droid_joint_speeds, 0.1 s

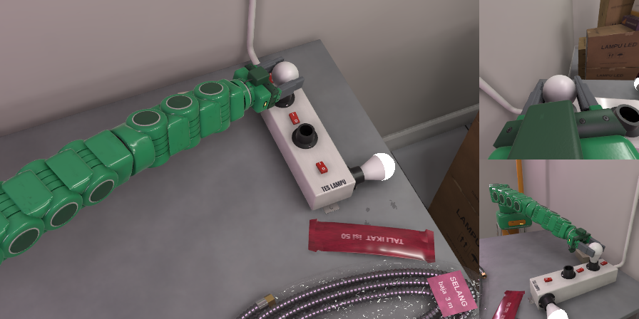R joints 30 31 -25 3 69 -2 -71, 1095 166 899, 94 26 -21, 26 -97 0, 59. Camera 561 -726 2169, 23 48 -84, 92 -39 3

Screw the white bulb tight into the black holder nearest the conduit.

[-0.40, -0.07, 0.08, 0.08, 0.68, -0.29, -0.29, 0.44]
